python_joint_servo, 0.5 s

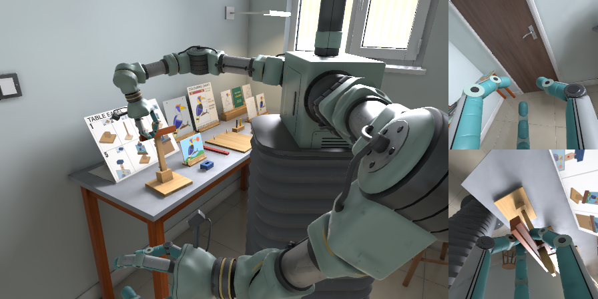R joints 96 29 -108 61 -117 118 -91, 571 -287 1005, -25 -13 -96, -13 -98 17, 10, tips 0 -12 144, 20 9 147, -6 -1 143. L joints -43 103 -17 123 -55 -69 -98, 448 419 1019, 97 -22 -13, -22 -98 0, 51, tips 0 34 147, 29 -16 146, -29 -17 147. Torso joints 429. Base. Camera 301 804 1405, -2 -92 -39, -100 1 1
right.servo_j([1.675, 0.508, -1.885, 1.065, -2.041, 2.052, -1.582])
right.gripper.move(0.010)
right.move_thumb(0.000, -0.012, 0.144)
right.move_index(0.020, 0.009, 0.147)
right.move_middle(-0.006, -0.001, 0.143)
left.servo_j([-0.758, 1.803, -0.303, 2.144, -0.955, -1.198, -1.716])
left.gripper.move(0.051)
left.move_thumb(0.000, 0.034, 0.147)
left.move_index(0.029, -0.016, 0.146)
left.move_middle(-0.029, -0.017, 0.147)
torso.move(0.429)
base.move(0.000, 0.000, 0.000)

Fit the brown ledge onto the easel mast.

right.servo_j([1.497, 0.504, -1.829, 1.087, -2.072, 1.894, -1.446])
right.gripper.move(0.000)
right.move_thumb(0.000, -0.004, 0.140)
right.move_index(0.000, -0.004, 0.136)
right.move_middle(0.008, -0.003, 0.135)
left.servo_j([-0.759, 1.802, -0.302, 2.144, -0.956, -1.198, -1.717])
left.move_index(0.029, -0.017, 0.147)
left.move_middle(-0.028, -0.016, 0.147)
